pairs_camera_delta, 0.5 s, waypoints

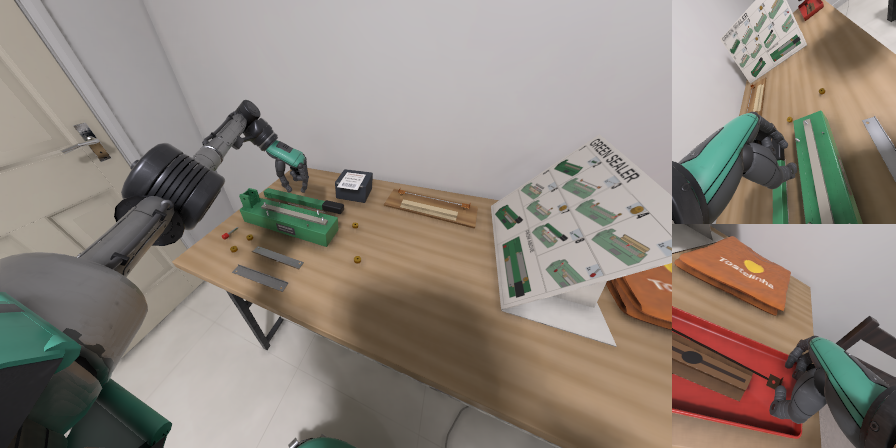R 803 351 213, -4 68 73, 56 -59 58, 18, tips 17 24 107, 17 70 108, 7 44 74, -10 40 66, -21 40 59. L -119 -106 664, 6 76 64, -99 -5 15, 14, tips 15 -26 124, 15 -67 125, 6 -43 74, -10 -40 66, -21 -39 59. Base. Head 23 33. Camera 491, -5 -76 -64

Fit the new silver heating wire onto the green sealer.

R: position x=-170 y=-58 z=+52 rotation rx=-2.5 ry=+5.7 rz=+2.8 grip=+1 thumb thumb_x=+0 thumb_y=+0 thumb_z=+0 index index_x=+0 index_y=+0 index_z=+0 middle middle_x=+0 middle_y=+0 middle_z=+0 ring ring_x=+0 ring_y=+1 ring_z=-1 little little_x=+0 little_y=+0 little_z=+0 | L: position x=+0 y=+0 z=+0 grip=-1 thumb thumb_x=+0 thumb_y=+0 thumb_z=+0 index index_x=+0 index_y=+0 index_z=+0 middle middle_x=+0 middle_y=+0 middle_z=+0 ring ring_x=+0 ring_y=+0 ring_z=-1 little little_x=+1 little_y=+0 little_z=+0 | base forward=+0 left=+0 turn_left=+0.0
